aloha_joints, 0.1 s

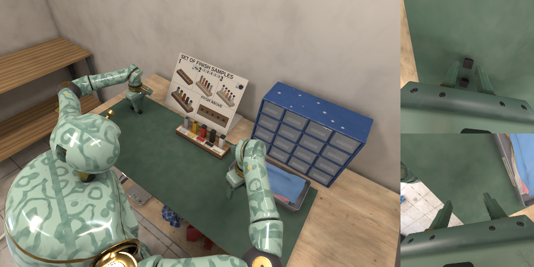R joints 115 35 -90 96 -118 121 110, 505 -162 162, -1 0 -100, 100 0 -1, 66. L joints 101 88 -90 93 -126 111 78, 415 556 51, 0 0 -100, -95 -32 0, 35. Torso joints 274. Base. Camera 137 -433 884, 40 57 -72, 85 -53 5
[1.764, 1.532, -1.568, 1.623, -2.199, 1.935, 1.357, 0.32, 2.016, 0.618, -1.566, 1.674, -2.055, 2.111, 1.924, 0.60, 0.274, 0.000, 0.000, 0.000]

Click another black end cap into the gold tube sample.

[1.761, 1.535, -1.569, 1.633, -2.196, 1.928, 1.366, 0.32, 2.015, 0.618, -1.566, 1.674, -2.055, 2.111, 1.924, 0.60, 0.274, 0.000, 0.000, 0.000]
